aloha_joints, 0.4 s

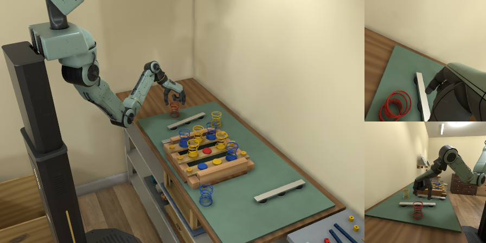R joints -30 29 90 -32 -98 52, 670 235 127, 1 3 -100, 85 -52 0, 50, tips 19 9 149, 20 103 150, 8 52 90, -13 48 80. Torso joints 663. Camera -312 -1288 1112, 48 71 -52, 83 -56 -1
[-0.531, 0.509, 1.576, -0.551, -1.703, 0.910, 0.44, 0.019, 0.009, 0.149, 0.020, 0.103, 0.150, 0.008, 0.052, 0.090, -0.013, 0.048, 0.080, 0.663]

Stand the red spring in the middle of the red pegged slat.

[-0.573, 0.583, 1.380, -0.563, -1.613, 0.953, 0.43, 0.020, 0.009, 0.149, 0.020, 0.103, 0.150, 0.008, 0.052, 0.089, -0.013, 0.048, 0.080, 0.663]
